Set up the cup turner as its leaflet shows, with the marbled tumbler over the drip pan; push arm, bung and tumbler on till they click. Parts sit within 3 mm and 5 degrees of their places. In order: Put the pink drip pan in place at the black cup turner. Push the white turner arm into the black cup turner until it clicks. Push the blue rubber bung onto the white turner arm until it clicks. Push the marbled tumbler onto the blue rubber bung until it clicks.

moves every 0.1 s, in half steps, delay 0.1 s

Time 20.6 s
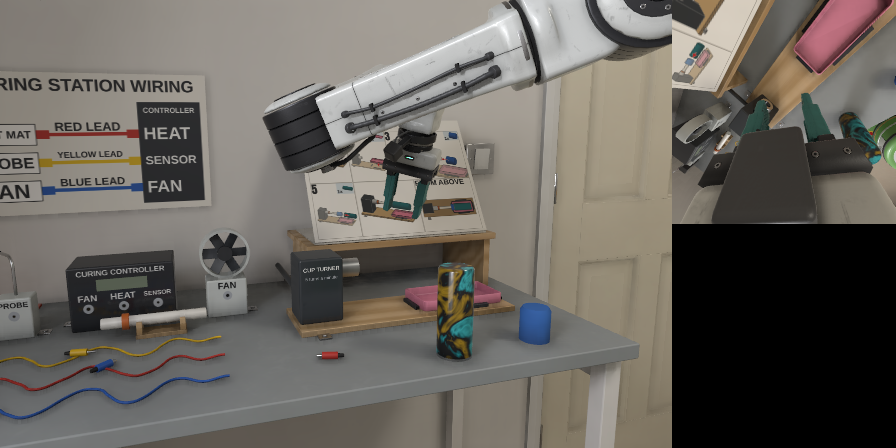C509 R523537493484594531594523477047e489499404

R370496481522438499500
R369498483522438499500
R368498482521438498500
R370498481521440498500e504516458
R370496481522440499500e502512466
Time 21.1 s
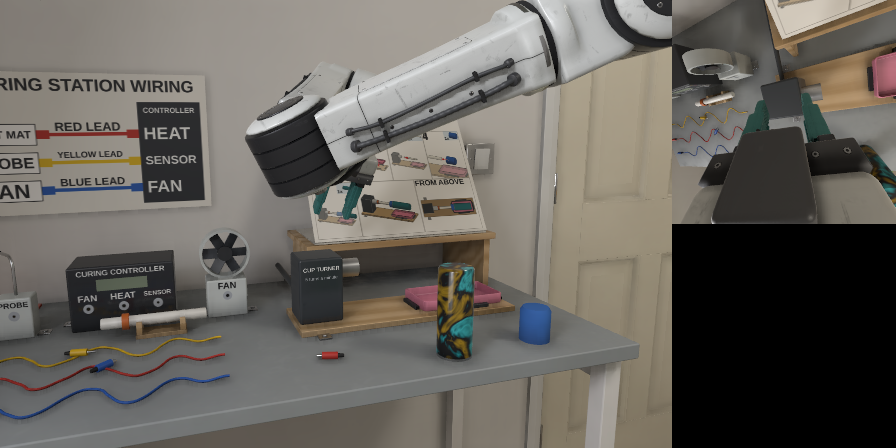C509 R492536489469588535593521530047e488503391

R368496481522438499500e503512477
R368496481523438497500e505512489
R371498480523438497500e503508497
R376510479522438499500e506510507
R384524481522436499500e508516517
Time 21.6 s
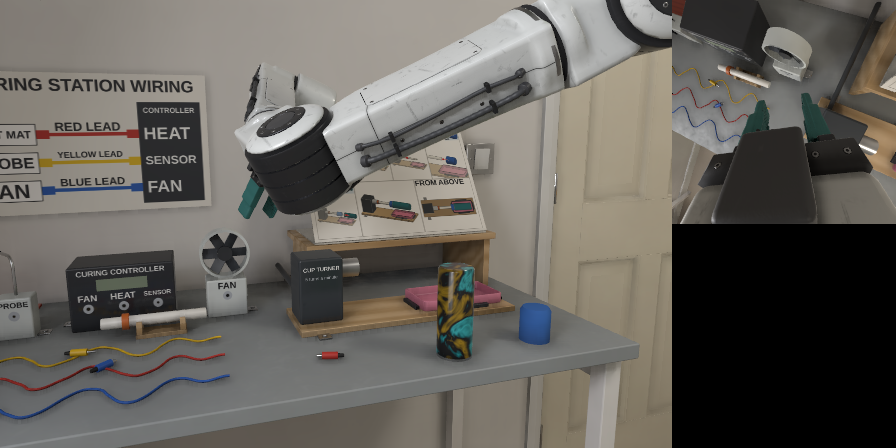C509 R457536484452583529562508578047e489506386

R396544482522436499500e514522524
R410566486522436499500e517528532
R424588488522438499500e522534538
R437602489522440499500e524534544
R449600491521444498500
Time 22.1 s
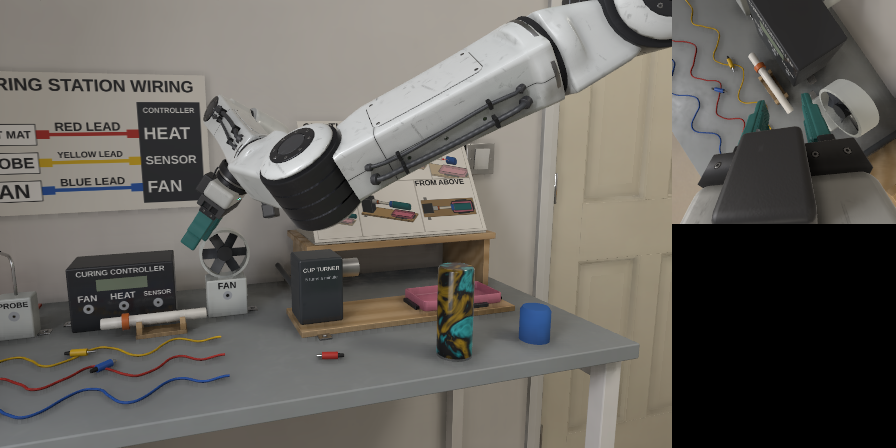C509 R429553478441580512502487599047e494514395

R459588493518452499500
R472562494513466501500
R484536497506480501500
R495514502
R501504503
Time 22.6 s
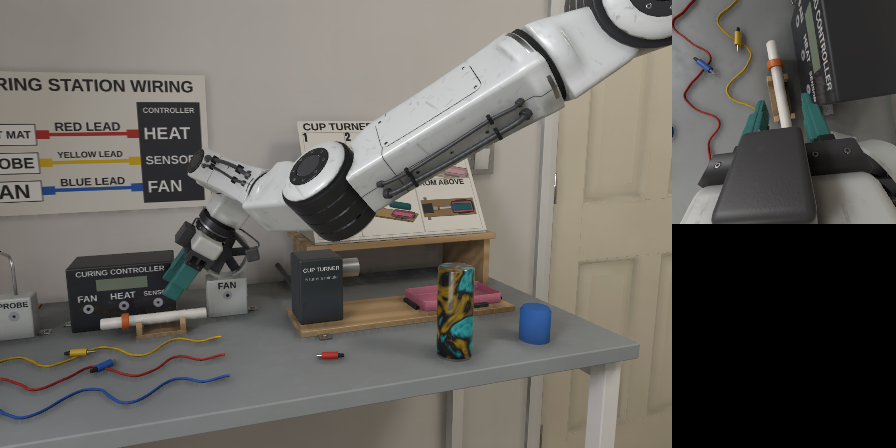C509 R420570476439579501470476592047e497516403

R502500501502500501500
hold
R500500500500500500500
R500502500
R499508502
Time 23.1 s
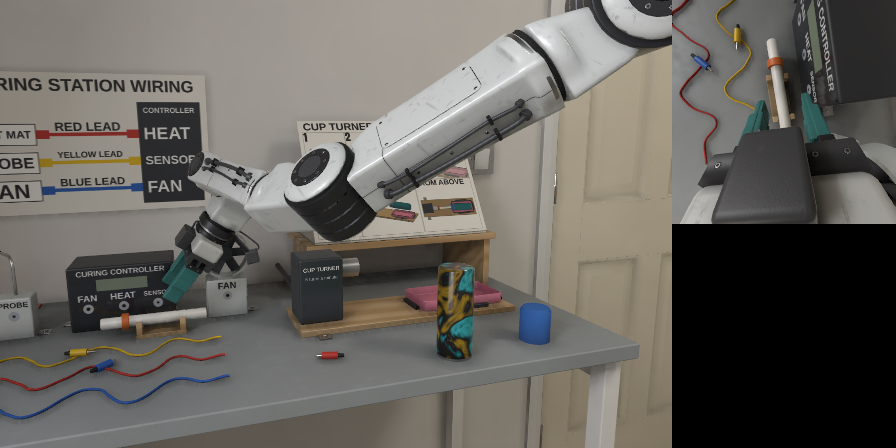C509 R420570476439579501470476592047e497517403

R497520501
R493536501501500498500
R491548500
R487548499
R487542501
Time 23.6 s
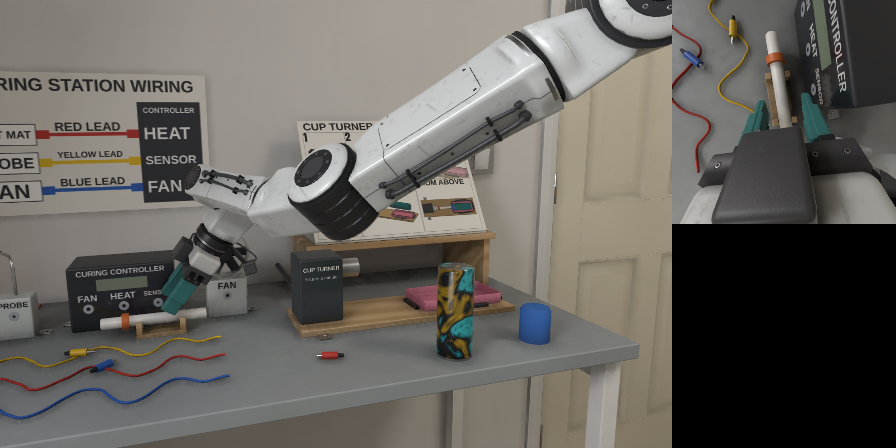C509 R419579477440580501469476592047e499517407

R487528501500500500500
R491516500
R496506498
R500502500
hold
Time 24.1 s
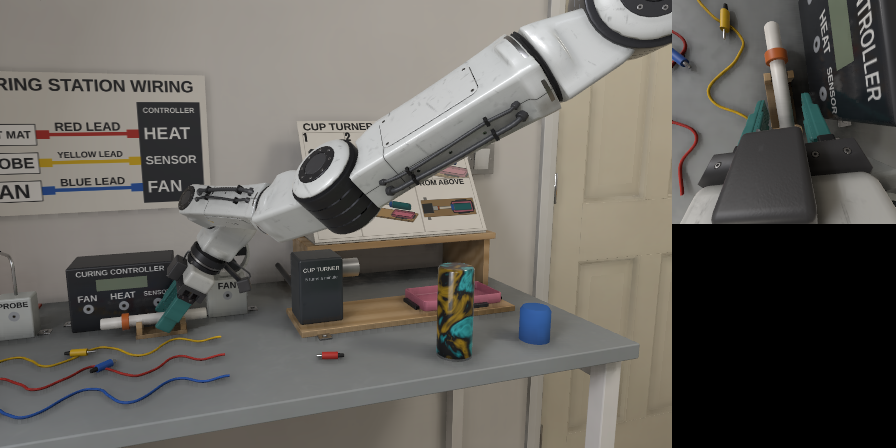C509 R416585477440580501469476592047e499516410

hold
R500498500500500500460
R500498500500500500460
R500498500500500500460
R500500500500500500460
R500500500500500500463
hold
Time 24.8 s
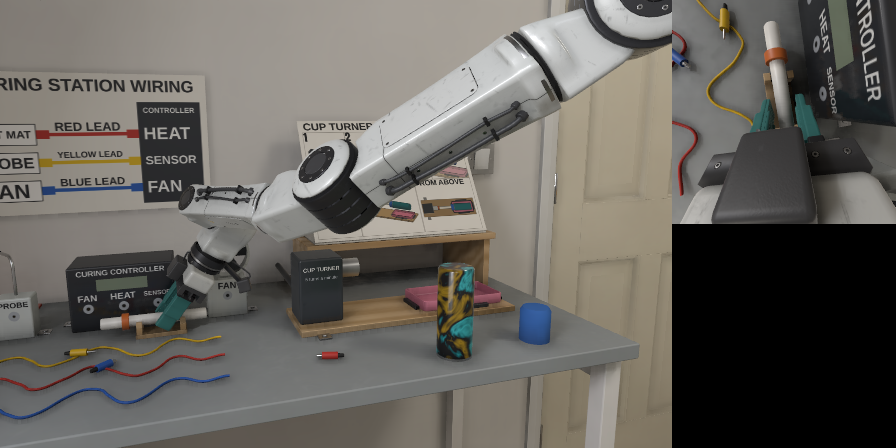C509 R416585477440580501469476592028e499516411

hold
hold
R500494500
R500480500
R500460500e488490484
